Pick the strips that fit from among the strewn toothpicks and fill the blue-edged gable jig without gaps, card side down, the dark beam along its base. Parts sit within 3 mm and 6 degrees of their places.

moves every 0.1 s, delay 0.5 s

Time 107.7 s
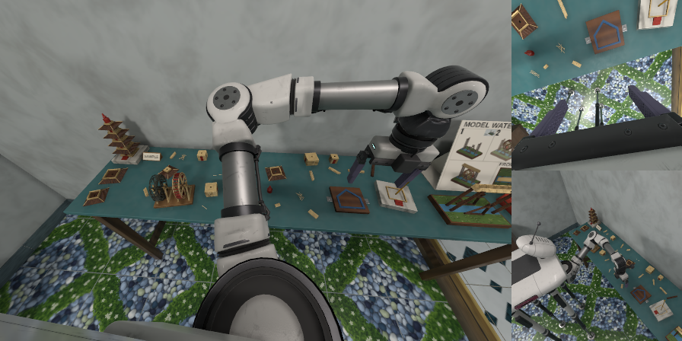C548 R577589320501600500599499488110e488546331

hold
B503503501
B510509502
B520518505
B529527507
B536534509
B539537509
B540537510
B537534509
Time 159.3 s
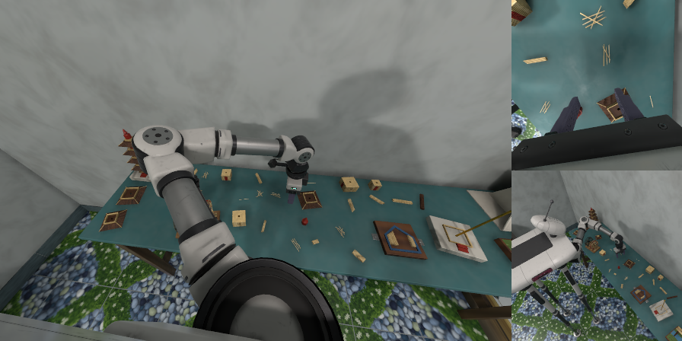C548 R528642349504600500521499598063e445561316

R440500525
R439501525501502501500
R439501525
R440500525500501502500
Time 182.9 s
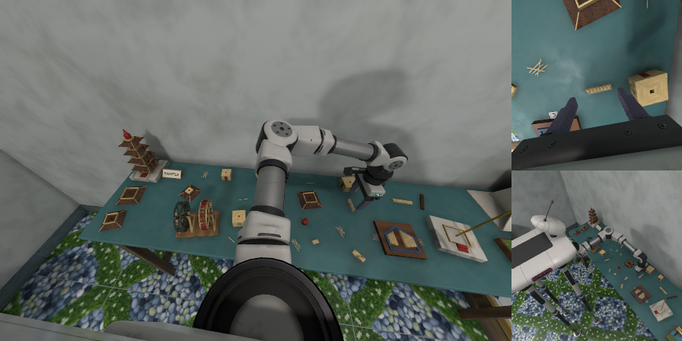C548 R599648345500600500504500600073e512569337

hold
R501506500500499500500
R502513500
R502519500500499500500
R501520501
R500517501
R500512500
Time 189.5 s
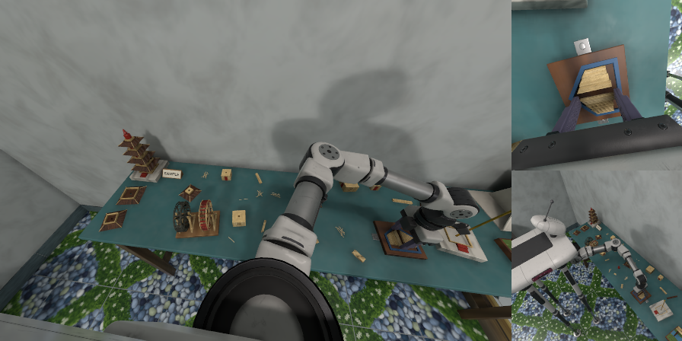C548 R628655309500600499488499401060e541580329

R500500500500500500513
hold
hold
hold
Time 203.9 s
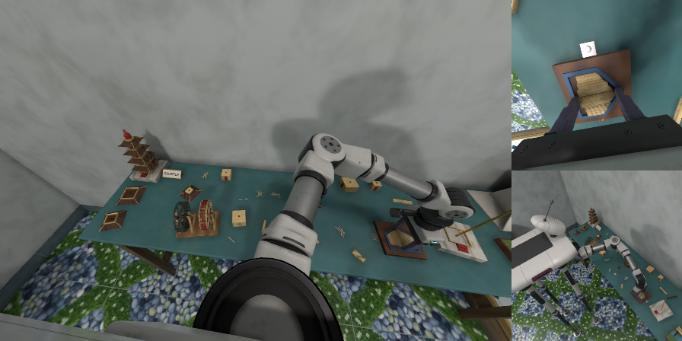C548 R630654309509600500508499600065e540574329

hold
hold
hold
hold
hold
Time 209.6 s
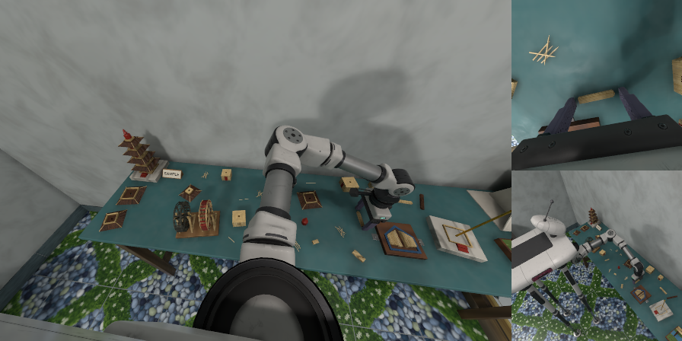C548 R604658330500600501509499600078e518573336

R525497481500539500500
R526500480499541500500
R526500480499541500500
R525500480500541500500
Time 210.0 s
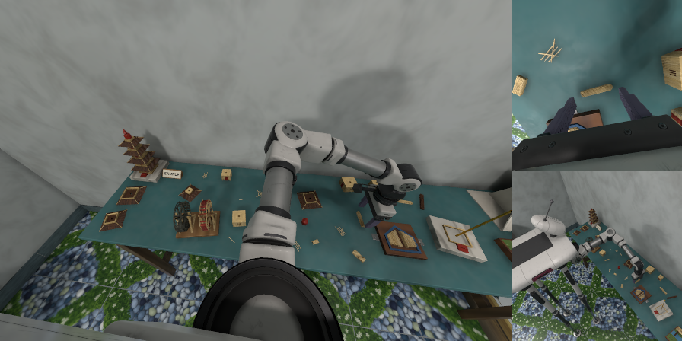C548 R607651328500600501523499597078e521569335

R525500481500541500500
R525501480500541500500
R524501481500538500500
R519503486500530499500
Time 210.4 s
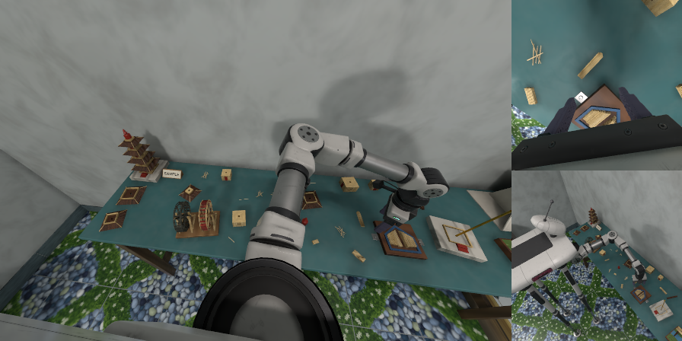C548 R617649320500600500572500569078e531571332

R513504491499520499500
R506504495500510500500
R502502498500504500500
hold
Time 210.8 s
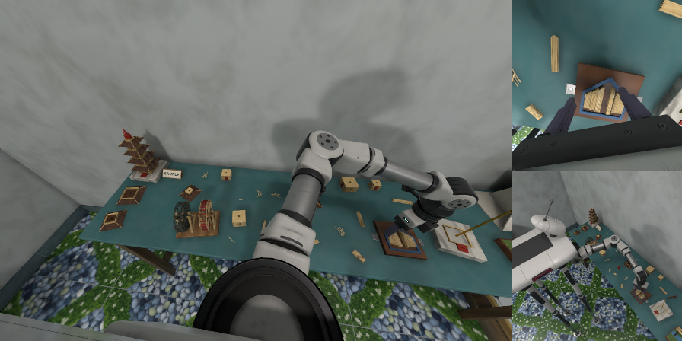C548 R628649311500600501599500516078e542573328

hold
hold
hold
hold
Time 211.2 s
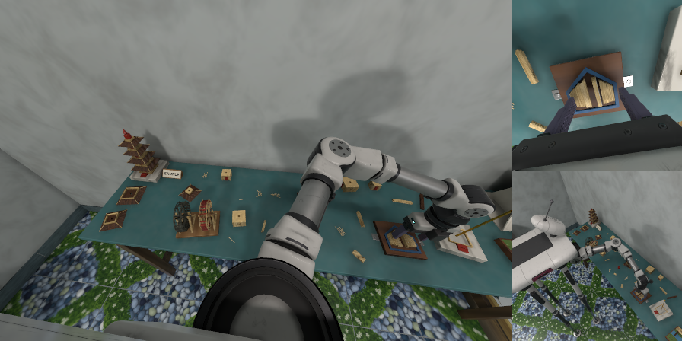C548 R633651308501600500600499491078e546575326

R500500500500499500460
R501502500500499500460
R501503501500499500460
R500504501
R500504500
R500504500500500500460
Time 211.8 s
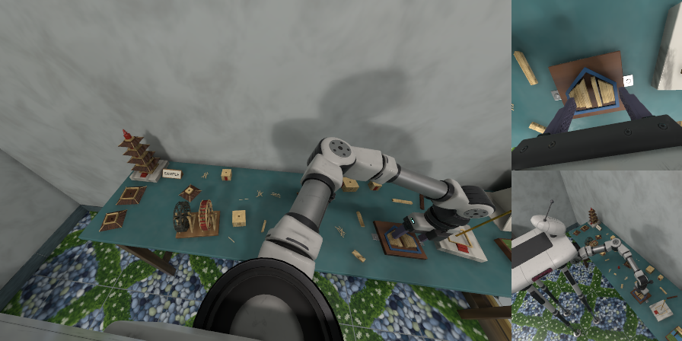C548 R633651308501600500600499491078e545575326

R500503500500500500468
R500503500
hold
R500502500
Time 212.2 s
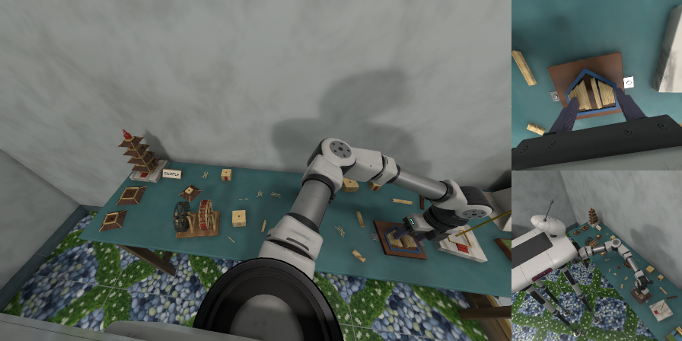C548 R633652308501600500600499492052e546576326

hold
R500501500
hold
hold
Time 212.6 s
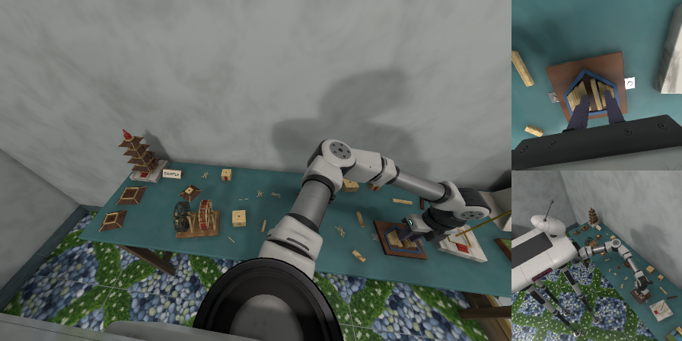C548 R633653308501600500600499492020e546576326

R500500500500500500488
hold
hold
hold
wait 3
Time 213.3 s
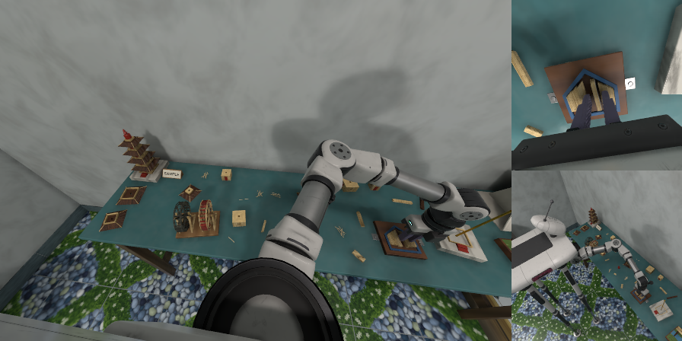C548 R633654308501600500600499492020e546577326

hold
hold
R499499500500501500500
R497499501
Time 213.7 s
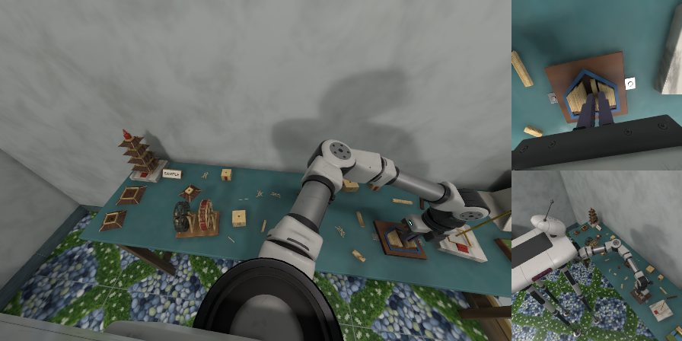C548 R633654308501600500600499492007e546577326

R496500501
R496500501
R496500500
R496500500
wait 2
R499501500
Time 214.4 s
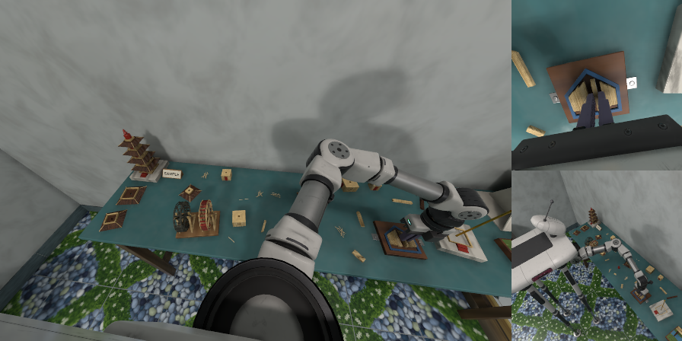C548 R632654308501600500600499491007e545576327

hold
hold
hold
R500500500500501500511
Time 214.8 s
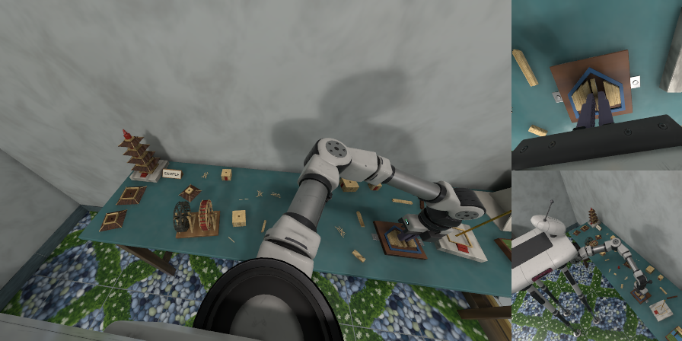C548 R630654308501600500600499491007e544576327

hold
R500500500500500500500
hold
hold
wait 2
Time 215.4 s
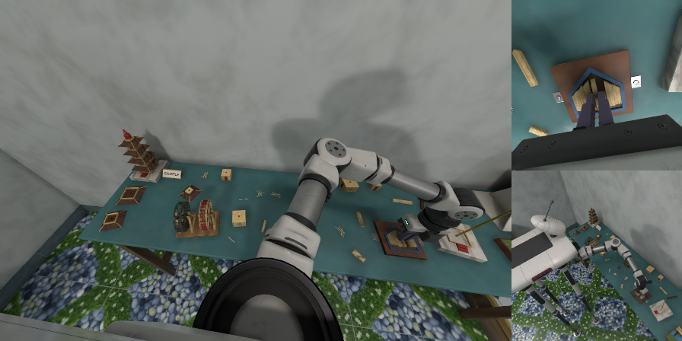C548 R630654308501600500599499490007e543576327

hold
R502500500
R503500500
R503500500
R503500499
hold
R502499500
